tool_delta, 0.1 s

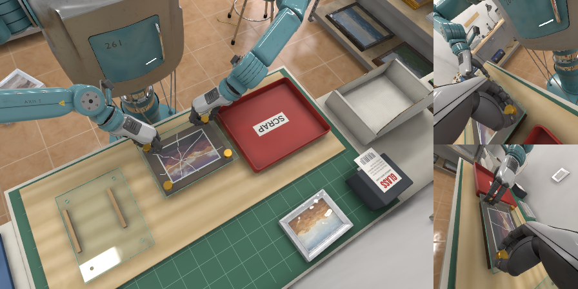R -154 705 342, -1 100 0, 97 1 -26, 16, tips 15 31 124, 24 61 125, 7 64 125. L 10 705 439, 1 100 0, 95 -1 31, 16, tips 15 -31 124, 24 -63 125, 6 -63 125. Base. Camera 768, 6 89 45, 100 -6 0

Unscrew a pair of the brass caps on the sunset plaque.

R500501498500500468485t499516495i498493498m499493497 L500498498501500466485t502484495i498509497m500506497 B500500500
